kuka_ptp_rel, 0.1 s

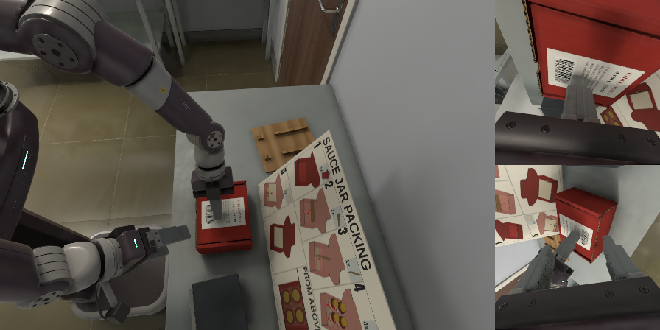R joints -8 4 67 106 -21 -40 -80, 419 -89 184, 61 32 -72, -70 -20 -68, 70. L joints -11 55 29 67 -126 -35 57, 508 -2 91, 1 -47 -88, 100 4 -1, 0. Torso joints 832. Base. Camera 560 -226 734, 5 48 -87, 100 -9 1

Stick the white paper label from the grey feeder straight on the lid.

R: PTP_REL {A1 0.00, A2 -0.10, A3 0.05, A4 0.10, A5 0.03, A6 -0.07, A7 -0.04}
L: PTP_REL {A1 -0.29, A2 -2.28, A3 1.79, A4 1.91, A5 1.89, A6 0.94, A7 -1.98}
